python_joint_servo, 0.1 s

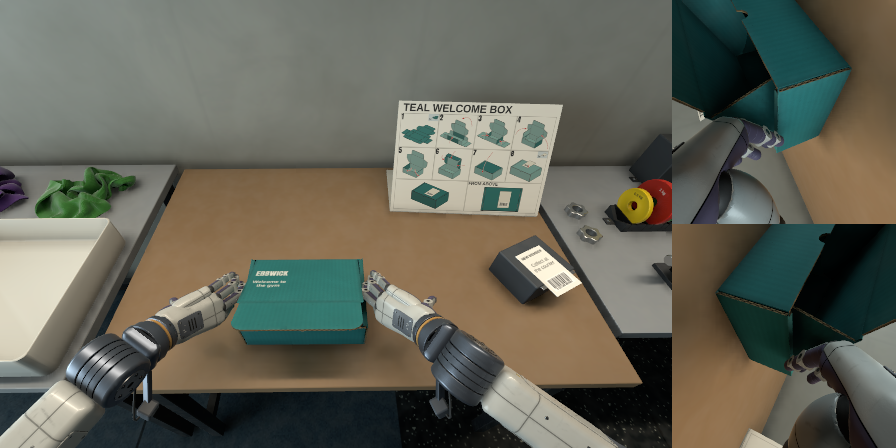R joints 8 38 -51 128 -7 -50 -32, 460 -89 102, 83 -21 -52, 18 98 -11, 96, tips 15 -12 123, 21 106 124, 6 114 124, -13 107 121, -28 104 102. L joints -34 39 2 132 20 -31 -60, 417 299 100, 77 38 -52, -39 92 11, 96, tips 15 12 123, 21 -106 124, 6 -115 124, -13 -107 122, -28 -102 103. Torso joints 741. Base. Head 6 48. Camera 128 8 670, 67 7 -74, 10 -99 0
right.servo_j([0.148, 0.663, -0.882, 2.225, -0.116, -0.868, -0.559])
right.gripper.move(0.096)
right.move_thumb(0.015, -0.012, 0.123)
right.move_index(0.021, 0.106, 0.124)
right.move_middle(0.006, 0.114, 0.124)
right.move_ring(-0.013, 0.107, 0.121)
right.move_little(-0.028, 0.104, 0.102)
left.servo_j([-0.597, 0.687, 0.039, 2.309, 0.352, -0.543, -1.053])
left.gripper.move(0.096)
left.move_thumb(0.015, 0.012, 0.123)
left.move_index(0.021, -0.106, 0.124)
left.move_middle(0.006, -0.115, 0.124)
left.move_ring(-0.013, -0.107, 0.122)
left.move_little(-0.028, -0.102, 0.103)
torso.move(0.741)
base.move(0.000, 0.000, 0.000)
head.move(0.103, 0.839)

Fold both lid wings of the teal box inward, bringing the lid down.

right.servo_j([0.068, 0.582, -0.890, 2.208, -0.317, -0.928, -0.535])
right.move_index(0.022, 0.106, 0.124)
right.move_middle(0.006, 0.115, 0.123)
right.move_ring(-0.012, 0.107, 0.121)
right.move_little(-0.028, 0.104, 0.103)
left.servo_j([-0.616, 0.523, 0.024, 2.314, 0.189, -0.562, -1.101])
left.move_index(0.021, -0.105, 0.125)
left.move_middle(0.006, -0.117, 0.122)
left.move_ring(-0.012, -0.106, 0.122)
left.move_little(-0.029, -0.104, 0.102)
